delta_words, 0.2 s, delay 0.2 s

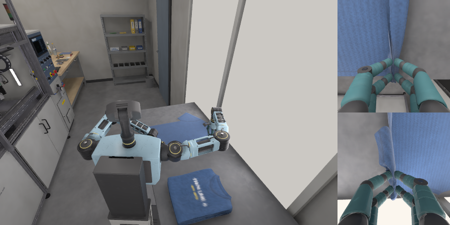R 354 846 947, 0 100 1, -27 -1 96, 0, tips 18 -9 131, 19 7 131, -19 9 131, -19 -7 132. L -111 952 812, -1 100 1, 27 1 -96, 0, tips 18 7 132, 19 -10 131, -19 -8 131, -19 7 132. Base. Camera 1810, 0 56 83, 100 -1 0

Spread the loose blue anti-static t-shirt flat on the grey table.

R left 2 down 2 away 9 tipaway 0t500529481i500461467m500459468r500540467 L left 2 down 3 away 8 tipnear 1 close 1t500470480i500539470m500539469r500460467 B555517499
